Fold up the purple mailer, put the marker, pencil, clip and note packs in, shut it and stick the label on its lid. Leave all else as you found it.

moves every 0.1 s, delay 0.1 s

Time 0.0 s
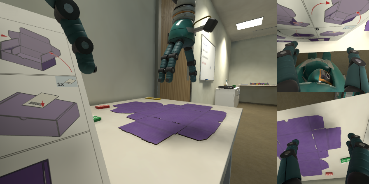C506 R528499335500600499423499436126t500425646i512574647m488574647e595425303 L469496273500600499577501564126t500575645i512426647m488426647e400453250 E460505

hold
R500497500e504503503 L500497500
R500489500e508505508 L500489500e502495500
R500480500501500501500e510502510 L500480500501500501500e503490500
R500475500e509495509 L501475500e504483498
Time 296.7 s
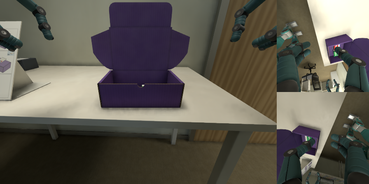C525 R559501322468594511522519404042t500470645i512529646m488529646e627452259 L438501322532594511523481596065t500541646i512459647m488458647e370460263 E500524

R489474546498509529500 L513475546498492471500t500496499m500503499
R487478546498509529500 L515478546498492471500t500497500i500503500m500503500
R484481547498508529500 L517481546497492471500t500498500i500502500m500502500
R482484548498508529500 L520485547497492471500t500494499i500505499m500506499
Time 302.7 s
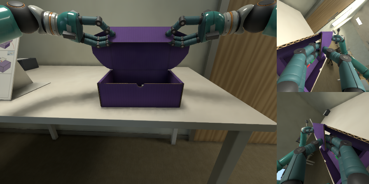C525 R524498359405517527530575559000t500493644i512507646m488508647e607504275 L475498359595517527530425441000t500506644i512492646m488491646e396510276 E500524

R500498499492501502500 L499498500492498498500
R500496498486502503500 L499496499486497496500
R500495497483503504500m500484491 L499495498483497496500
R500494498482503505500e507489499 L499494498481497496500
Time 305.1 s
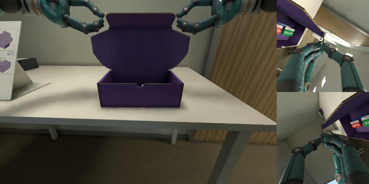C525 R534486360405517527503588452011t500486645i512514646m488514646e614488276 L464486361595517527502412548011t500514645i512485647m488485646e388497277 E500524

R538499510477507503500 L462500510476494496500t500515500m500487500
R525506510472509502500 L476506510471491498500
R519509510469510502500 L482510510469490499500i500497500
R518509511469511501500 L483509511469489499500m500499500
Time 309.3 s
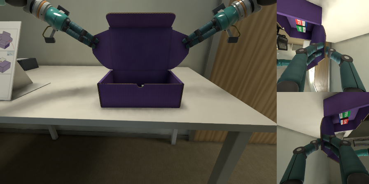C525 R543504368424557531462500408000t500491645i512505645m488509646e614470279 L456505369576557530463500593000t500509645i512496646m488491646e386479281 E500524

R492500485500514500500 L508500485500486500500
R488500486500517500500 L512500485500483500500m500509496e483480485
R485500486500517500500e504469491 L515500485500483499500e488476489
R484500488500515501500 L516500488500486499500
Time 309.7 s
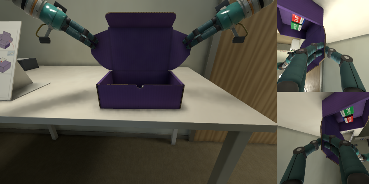C525 R541504361434558547442500418000t500491645i512505645m488507646e621462271 L457505363567558546443499582000t500509645i512496646m488493645e377474274 E500524

R485500492500513501500 L516500492500488499500i500512494m500506497
R485501493500511500500m500493497 L515501493500489499500
R485500493500511500500t500513494i500489495 L515500493500489500500e504507505
R480500495500514500500e494515511 L520500494500486500500i500515493m500504498e510519511
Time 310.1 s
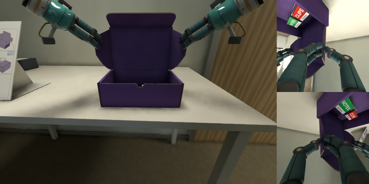C525 R537505357443558559428500431000t500492644i512507646m488506645e620453270 L462505359558558557430500571000t500509645i512494647m488494645e376468272 E500524

R474500497501517500500i500486494m500494497 L526500496501482500500
R476502496504514502500 L524502496504486498500
R481505494508506504500i500483492m500495497e496531508 L519505494507494495500i500519491m500503499
R488505495507501504500 L512505494507499496500
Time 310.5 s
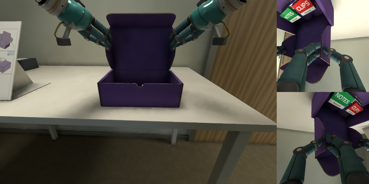C525 R528505355458556571414500449000t500492644i512511648m488505645e617460276 L471506356543556571415500552000t500509645i512491649m488495645e381476277 E500524

Ri500484492 Lt500487494i500518491
R494500500
hold
hold
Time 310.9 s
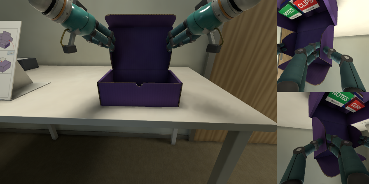C525 R526506353458550576412499452000t500492644i512512649m488506646e617466276 L473506355543550575413500550000t500509645i512489649m488494645e381481277 E500524

R495507493503497501500e504514496 L504506493503503499500i500520490m500503499
R495513486505496502500t500512495i500482491m500495498e507527491 L503512486505504498500e494519488
R496517484505495502500e508531488 L503516484505504498500e494528485
R495518486505495502500e506530488 L504517485504504497500e497531484
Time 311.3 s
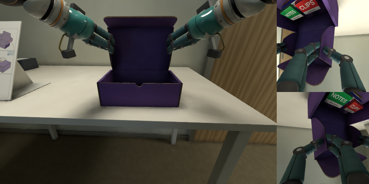C525 R526507351457547577413500451000t500492644i512512649m488506646e619472273 L473508353545547576414500551000t500509644i512489649m488494645e380485274 E500524

R496519487504496502500e504530488 L504518487503504497500t500488495i500521489e498530484
R495518488503497503500e502543485 L503518490503503498500e500529484
R497519490503497503500e498561477 L501519490504502498500e500529483
R502522491503497502500t500512495i500478489m500495498e496565468 L498521491504503498500e499528478
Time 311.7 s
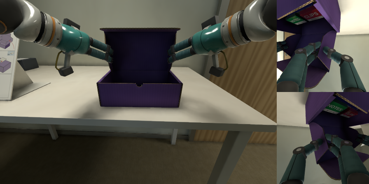C525 R526514345453539579414500449001t500491644i512512649m488506646e621487267 L472515346549539578415500553000t500508644i512489650m488494646e378498266 E500524

R506524492503497501500e495554465 L495523492503504498500t500489496i500523487m500503499e499527475
R506522494503497501500e496538471 L495521494502503499500t500490496i500525486e501524477
R504519496502497501500e497523480 L497518496501503500500e502519484
R502511499e498511491 L499511499500502500500
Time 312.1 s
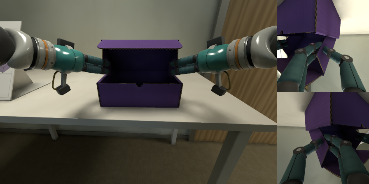C525 R528522341449533579416500446000t500492644i512510648m488506646e620510253 L470523342552532579417500555000t500507644i512491649m488493646e378510255 E500524

Li500522488m500504498
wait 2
Rt500507497i500487493m500496498 Lt500492497i500523487m500505498
Rt500502500i500497499m500499500
Rt500499500i500501500m500501500
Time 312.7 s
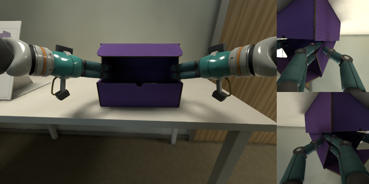C525 R528524341447531579417500444000t500492644i512510648m488507646e619513251 L470525342554531578418500557000t500507643i512491649m488493646e378513253 E500524

Rt500497500i500502500m500502500
Rt500496500i500503500m500503500
R501502501t500494500i500506499m500506500
Rt500484500i500513498m500514500
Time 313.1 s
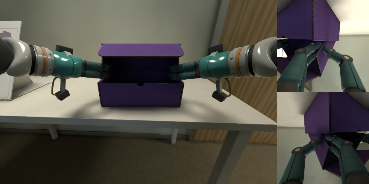C525 R528525341447532579417500444006t500488644i512513648m488509646e619513251 L470525342554531578418500557000t500507643i512491648m488493646e378513253 E500524

Rt500473500i500519498m500522500
Rt500463499i500524499m500527500
Rt500480500
Rt500493501 Lt500493498i500523487
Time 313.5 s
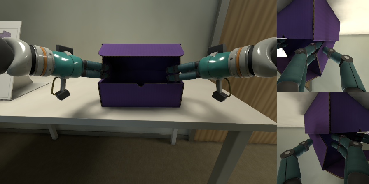C525 R528525341447532579417500444048t500464645i512530647m488529647e619512251 L470525342554531578418500557000t500507643i512491648m488493646e378513253 E500524

Rt500503501
R501499499
R503496496t500502500
R504493491e503501492
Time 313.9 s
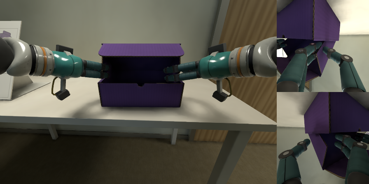C525 R528525340447532579417500444066t500457645i512540647m488540646e620512251 L470525342554531578418500557000t500507644i512492648m488493646e378513253 E500524

R502494484e501508485
R501496478e499513480
R501497474e499515477
R504497473e501513474
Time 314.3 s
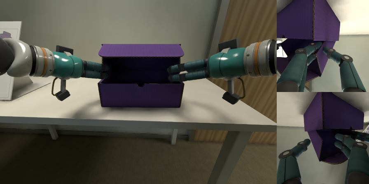C525 R529522332447532579417500444066t500458645i512541647m488540646e620515245 L470525342554531578418500557000t500507644i512492648m488493646e378513253 E500524

R514494473e506507467
R522488476499498498500e514492470 L500502501
R524479485496493490500e525463493
R521469494495488483500e532434515
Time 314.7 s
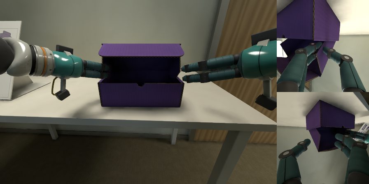C525 R536518321446535577418502442066t500458645i512541647m488540646e624517232 L470525342554531578418500557000t500507644i512492648m488493646e378513253 E500524

R509465500494487482500e525424531
R498466505493488483500
R491466508494488483500
R485472510494489484500
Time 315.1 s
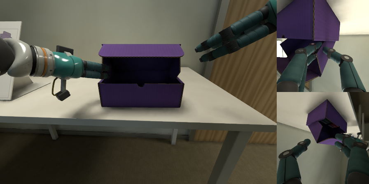C525 R539504321446556562434517427066t500458645i512541647m488540646e633488244 L470525342554531578418500557000t500507644i512492648m488493646e378513253 E500524

R480478511494490485500
R476481513495490486500
R470483516495488484500
R463486519493486481500
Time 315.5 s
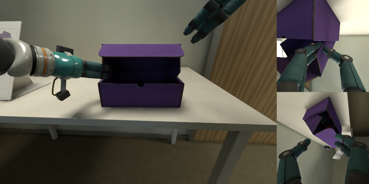C525 R530495326452573548451524416066t500458645i512541647m488540646e624479265 L470525342554531578418500557000t500507644i512492648m488493646e378513253 E500524

R458490522493485478500
R456495523493484477500
R455501523493484477500
R455505522493484477500
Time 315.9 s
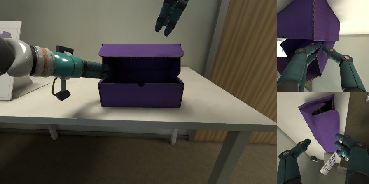C525 R514492334467589532478525406066t500458645i512541647m488540646e598471291 L470525342554531578418500557000t500507644i512492648m488493646e378513253 E500524

R469505516495489484500
R487502507498496493500
Li500521488m500505498
hold
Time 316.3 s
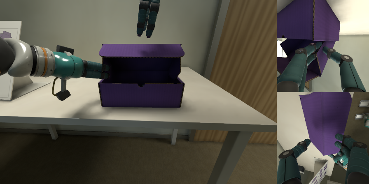C525 R501494340485597520500520402066t500458645i512541647m488540646e575464300 L470525342554531578418500557000t500507644i512492648m488493646e378513253 E500524

Lt500493498i500522487
hold
hold
R500500501
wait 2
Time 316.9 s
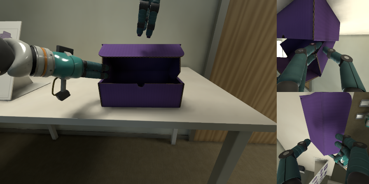C525 R501494340485597520499520402066t500458645i512541647m488540646e575464300 L470525342554531578418500557000t500507644i512492648m488493646e378513253 E500524

R501511502491500500500 Lt500494498i500520489m500504498
R501522504481500501500 L500502500t500497499i500509496m500502499
R501526506477500501500 L500498498t500501500i500499500m500499500
R501524505479500500500e479504503 L500495493t500502500i500498500m500498500e499501497
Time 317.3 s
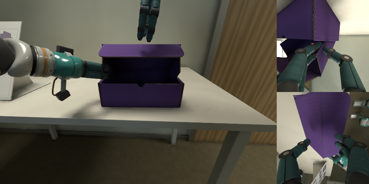C525 R502497340485598511499511401066t500458645i512541647m488540646e572466301 L470525342554531578418500557000t500507644i512491648m488493646e378513253 E500524

R500519502487500500500e488500502 L500494485t500503500i500498499m500497500e499507489
R500512500e498500500 L499495478t500504500i500497499m500496500e500512482
R500507500e501501500 L498495474t500510500i500489498m500492500e500514478
L498497473t500510501i500491499m500492500e501515476
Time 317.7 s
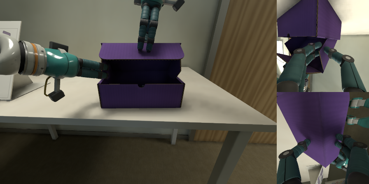C525 R502506341484598486499486401066t500458645i512541647m488540646e566467302 L470523337554532578418500557004t500511644i512489648m488490646e378516248 E500524

L501502471500501500500t500506501i500494499e505521472
L506505470i500499499e512527469
L517507475e527536475
L527506483i500501500e549547478
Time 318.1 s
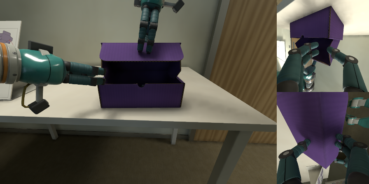C525 R502507341484598486499486401066t500458645i512541647m488540646e567467302 L471523323555532577418500558021t500520645i512480647m488482646e380525236 E500524

L524505490e551542481
L512502495e528521489
L502501499e507505498
Ri500499500
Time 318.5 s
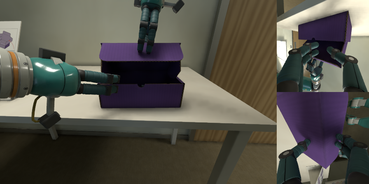C525 R502507341484598486499486401066t500458645i512542647m488540646e566467302 L479525318555532577418500558021t500519645i512481647m488482646e397540229 E500524

hold
R500503499504499500500t500509500m500491500
R500509496511498500500t500503500i500498500m500498500
R500511495514497500500t500505500i500495500m500496500
